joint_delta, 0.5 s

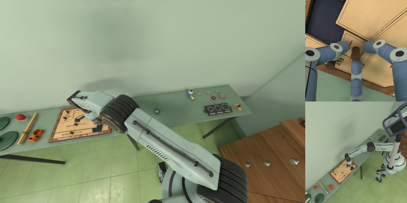R joints -50 66 47 -6 63 53, 421 524 28, -1 -2 -100, 100 0 -1, 27, tips 0 -21 147, 18 11 147, -18 11 147. Torso joints 292. Base. Camera 42 198 713, 57 -10 -82, -17 -98 0

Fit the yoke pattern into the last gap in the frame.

R515387647507451474528t500486500i512507500m488507500 B500500500
